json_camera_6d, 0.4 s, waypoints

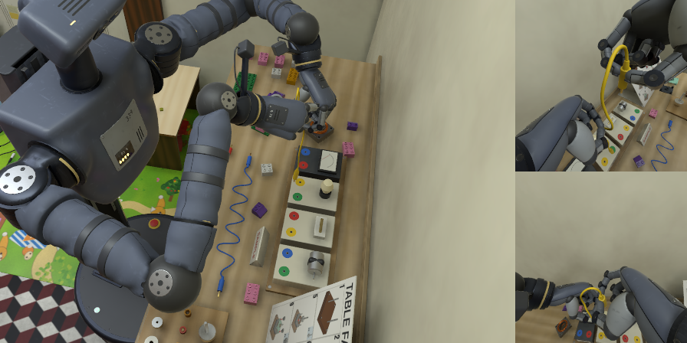R 83 -131 950, 26 -15 95, 93 30 -21, 1, tips 19 35 106, 23 55 107, 6 46 63, -10 43 56, -22 42 51. L 106 -98 1054, -31 78 54, -75 -56 37, 0, tips 17 -40 107, 19 -51 108, 7 -45 63, -10 -43 56, -22 -42 51. Base. Camera 1104, 4 -58 -81
{"right": {"position": [0.083, -0.131, 0.950], "rotation": [0.251, -0.943, -0.221, 0.932, 0.297, -0.210], "gripper": 0.001, "thumb": [0.019, 0.035, 0.106], "index": [0.023, 0.055, 0.107], "middle": [0.006, 0.046, 0.063], "ring": [-0.010, 0.043, 0.056], "little": [-0.022, 0.042, 0.051]}, "left": {"position": [0.106, -0.098, 1.054], "rotation": [-0.587, 0.292, -0.755, -0.746, -0.556, 0.365], "gripper": 0.000, "thumb": [0.017, -0.040, 0.107], "index": [0.019, -0.051, 0.108], "middle": [0.007, -0.045, 0.063], "ring": [-0.010, -0.043, 0.056], "little": [-0.022, -0.042, 0.051]}, "base": [0.000, 0.000, 0.000]}

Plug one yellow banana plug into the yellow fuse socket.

{"right": {"position": [0.083, -0.132, 0.949], "rotation": [0.249, -0.942, -0.223, 0.931, 0.296, -0.211], "gripper": 0.000, "thumb": [0.021, 0.045, 0.101], "index": [0.021, 0.045, 0.100], "middle": [0.006, 0.045, 0.063], "ring": [-0.010, 0.042, 0.056], "little": [-0.021, 0.041, 0.051]}, "left": {"position": [0.105, -0.097, 1.053], "rotation": [-0.589, 0.291, -0.754, -0.745, -0.556, 0.368], "gripper": 0.001, "thumb": [0.019, -0.048, 0.102], "index": [0.021, -0.043, 0.103], "middle": [0.007, -0.045, 0.062], "ring": [-0.011, -0.044, 0.055], "little": [-0.021, -0.041, 0.052]}, "base": [0.000, 0.000, 0.000]}
